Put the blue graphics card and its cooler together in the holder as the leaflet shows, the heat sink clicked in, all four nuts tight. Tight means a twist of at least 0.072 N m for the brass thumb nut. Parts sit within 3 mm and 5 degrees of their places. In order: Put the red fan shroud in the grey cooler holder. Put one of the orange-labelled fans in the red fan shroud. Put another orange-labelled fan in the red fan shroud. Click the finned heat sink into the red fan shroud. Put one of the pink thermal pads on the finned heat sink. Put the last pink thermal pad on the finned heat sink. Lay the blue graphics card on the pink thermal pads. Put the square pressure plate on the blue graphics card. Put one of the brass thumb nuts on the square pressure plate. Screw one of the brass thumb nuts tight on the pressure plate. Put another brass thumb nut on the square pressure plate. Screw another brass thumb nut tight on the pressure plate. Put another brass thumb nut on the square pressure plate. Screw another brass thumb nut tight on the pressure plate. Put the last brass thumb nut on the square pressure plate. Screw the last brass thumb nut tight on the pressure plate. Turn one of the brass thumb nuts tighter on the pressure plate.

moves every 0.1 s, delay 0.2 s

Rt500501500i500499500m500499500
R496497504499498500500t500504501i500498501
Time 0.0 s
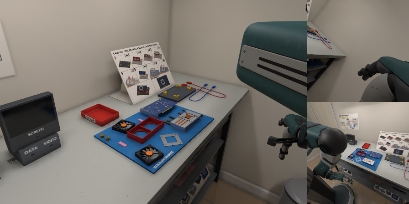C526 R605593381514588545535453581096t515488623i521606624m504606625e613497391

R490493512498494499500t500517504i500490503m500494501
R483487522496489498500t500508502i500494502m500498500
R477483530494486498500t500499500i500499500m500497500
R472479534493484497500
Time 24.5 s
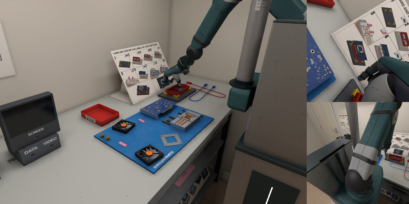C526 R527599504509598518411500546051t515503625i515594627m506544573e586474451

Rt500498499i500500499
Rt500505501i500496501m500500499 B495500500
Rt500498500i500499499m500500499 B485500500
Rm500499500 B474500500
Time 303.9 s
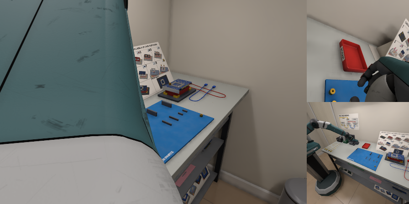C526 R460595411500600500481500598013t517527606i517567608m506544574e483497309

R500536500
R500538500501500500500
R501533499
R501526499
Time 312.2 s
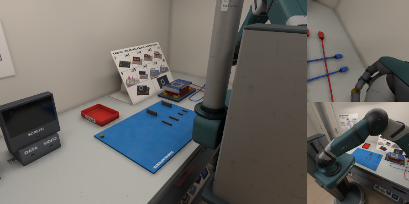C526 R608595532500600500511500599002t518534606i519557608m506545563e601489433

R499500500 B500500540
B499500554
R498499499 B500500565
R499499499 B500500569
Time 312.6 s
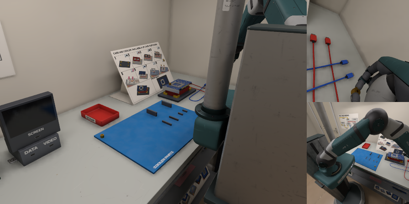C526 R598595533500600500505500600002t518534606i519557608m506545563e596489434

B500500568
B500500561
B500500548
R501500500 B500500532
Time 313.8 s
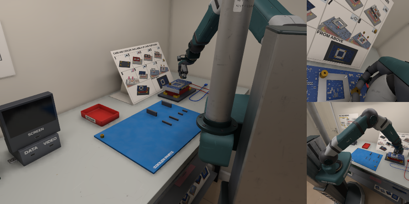C526 R545595529500600500476500597002t518534606i519557608m506545563e571489434

R506514501
R502509500500501500500
R501503500
hold
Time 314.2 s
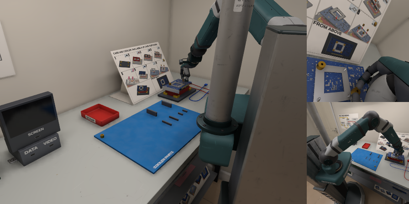C526 R548600530500600500479500598002t518534606i519557608m506545563e572492436

R500500499
hold
R499502499
R499505499
R499507500
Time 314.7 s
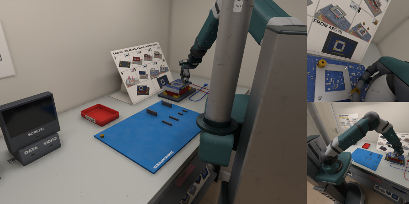C526 R548601530500600500479500598002t518534606i519557608m506545563e572492436

R501507500
R501504500
R501502499500500500500
hold
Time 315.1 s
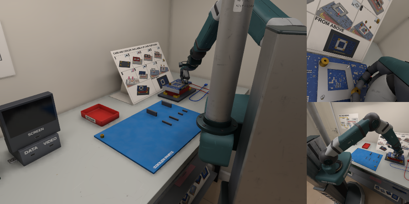C526 R548603530500600500479500598002t518534606i519557608m506545563e572494437

hold
Ri500499499m500500501
Rt500498500i500504500m500500502
R500500500t499498500i501505500m500500503
Rt496498500i504503500m500500503
Rt492500500i507499500
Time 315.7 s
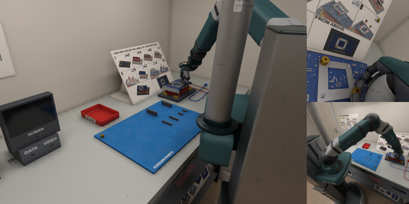C526 R548604530500600500479500598003t518534606i519559608m506545564e572494437

Rt491502500i509497500m500500502
Ri506496500
Rt498504500i501495500m500500502
Rt503506499i497493498
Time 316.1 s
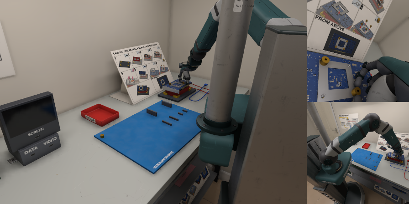C526 R548604530500600500479500598005t511533606i526560608m506544567e572494437

Rt505508499i496492498
Rt505505499i496495498
Rm500500501
Rt505504498i496496497
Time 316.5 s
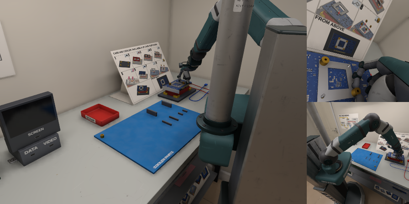C526 R548604530500600500479500598000t510537606i527555608m506544569e572494437

Rt506504498i496496497
Rt507504497i496496497
Rt507504497i496495497
R499501500t506505497i496495497
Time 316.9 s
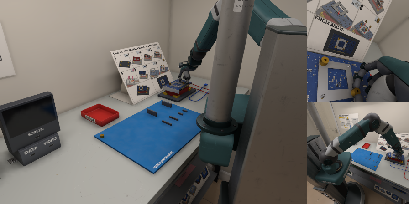C526 R548604530500600500479500598000t512536607i525556609m506544570e572494437

Rt505505497
Rt505506497
R500500500t503499500i499501500
Rt502498500i499504500
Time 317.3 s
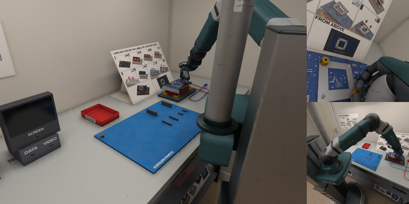C526 R548604530500600500479500598002t518534607i519557609m506544570e572494437

Rt501498499i499505499
Rt498499499i502503499
Rt493500500i507501500
R502500500t489501500i510498500
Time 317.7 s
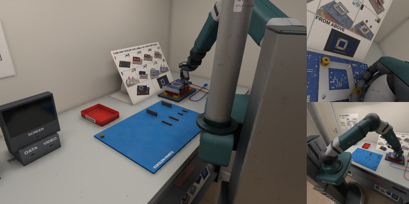C526 R548604530500600500479500598005t521532606i518561609m506544570e572494437

Rt489502500i509497500
Rt494503500i504495500
R500499500t500505500i499493499
Rt504507499i495492498
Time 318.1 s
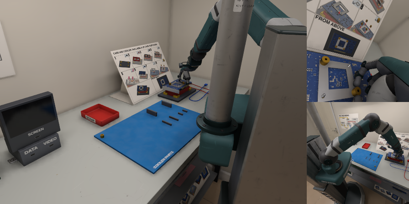C526 R548604530500600500479500598005t510533606i527560608m506544570e572494437

Rt506506499
hold
Rt505503498i497496497
Rt505503498i496496497
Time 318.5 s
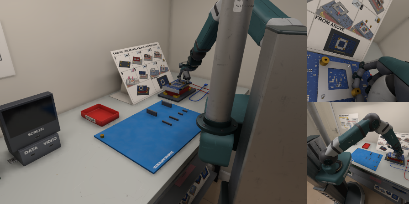C526 R548604530500600500479500598000t510537606i526555609m506544570e572494437

Rt506503497i496496497
Rt507504497i496496497
Ri496495497
Rt506505497
